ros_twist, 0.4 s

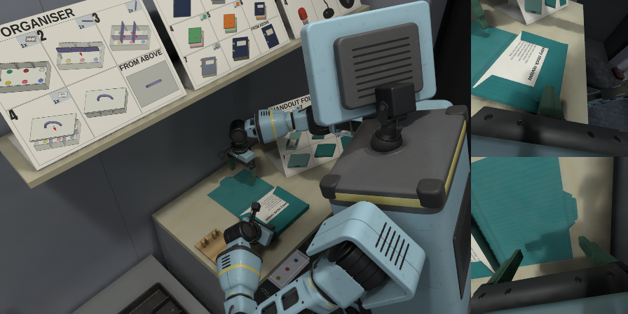R 625 -191 36, -4 1 -100, 97 -22 -5, 110. L 385 7 38, -10 -79 -60, -99 13 0, 0. Base. Camera -24 754 1063, 45 -63 -63, -84 -54 -6

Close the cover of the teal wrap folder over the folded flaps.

right_twist: {linear: {x: -0.004, y: 0.005, z: -0.033}, angular: {x: 0.00, y: 0.00, z: 0.00}}
right_gripper: {position: 0.110}
left_twist: {linear: {x: 0.000, y: 0.000, z: 0.000}, angular: {x: 0.00, y: 0.00, z: 0.00}}
left_gripper: {position: 0.001}
cmd_vel: {linear: {x: 0.000, y: 0.000}, angular: {z: 0.000}}
